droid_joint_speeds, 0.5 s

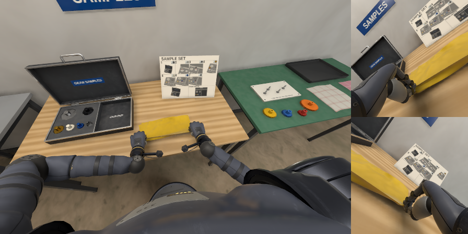R joints -13 30 -29 115 -34 -44 62, 455 -189 39, 45 -1 -89, 89 -2 45, 0, tips 14 34 124, 23 44 124, 7 45 124, -10 43 56, -22 42 51. L joints 52 35 -112 112 -24 -83 113, 459 100 39, 45 -1 -89, -89 1 -45, 0, tips 17 -36 123, 24 -43 123, 5 -43 124, -10 -43 56, -22 -42 51. Torso joints 801. Base. Head -13 54. Camera 121 -16 682, 57 -13 -81, -22 -98 0

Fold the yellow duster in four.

[-0.18, -0.05, 0.05, -0.03, -0.28, 0.16, 0.17, 1.00, 0.000, 0.000, 0.000, 0.000, 0.000, 0.000, 0.000, 0.000, 0.000, 0.000, 0.000, 0.000, 0.000, 0.000, 0.000, -0.10, -0.02, -0.06, -0.01, -0.15, -0.08, 0.06, 1.00, 0.000, 0.000, 0.000, 0.000, 0.000, 0.000, 0.000, 0.000, 0.000, 0.000, 0.000, 0.000, 0.000, 0.000, 0.000, -0.001, 0.000, 0.000, 0.000, 0.00, 0.00]
